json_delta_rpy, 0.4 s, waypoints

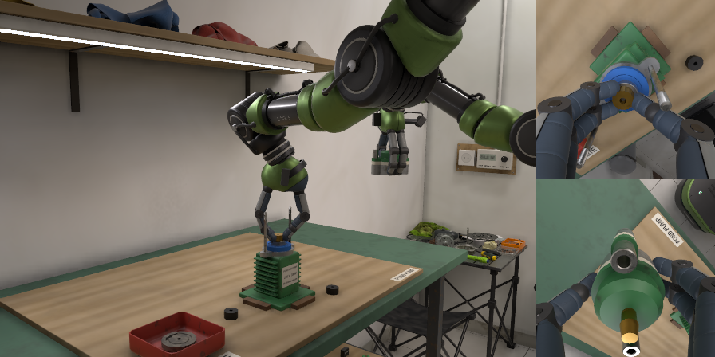R 592 -372 249, 0 0 -100, -75 66 0, 49, tips 0 -33 145, 12 34 146, -12 33 147. L 637 2 142, 6 5 -100, -77 -64 -8, 10, tips 0 13 144, 12 -14 146, -12 -13 146. Base. Camera 60 715 366, 64 -76 -12, -76 -65 0

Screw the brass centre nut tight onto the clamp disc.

{"right": {"position": {"x": 0.4, "y": 0.0, "z": 0.6}, "grip": 0.27, "thumb": {"thumb_x": 0.0, "thumb_y": 20.0, "thumb_z": -5.0}, "index": {"index_x": 0.0, "index_y": -19.2, "index_z": -4.2}, "middle": {"middle_x": 0.0, "middle_y": -17.4, "middle_z": -3.5}}, "left": {"position": {"x": 0.6, "y": 0.3, "z": 0.9}, "rotation": {"roll": -0.2, "pitch": -0.3, "yaw": -12.5}, "grip": 0.00, "thumb": {"thumb_x": 0.0, "thumb_y": -25.1, "thumb_z": -13.1}, "index": {"index_x": 0.0, "index_y": 22.5, "index_z": -10.5}, "middle": {"middle_x": 0.0, "middle_y": 21.6, "middle_z": -10.1}}, "base": {"forward": -0.1, "left": 0.0, "turn_left": 0.0}}
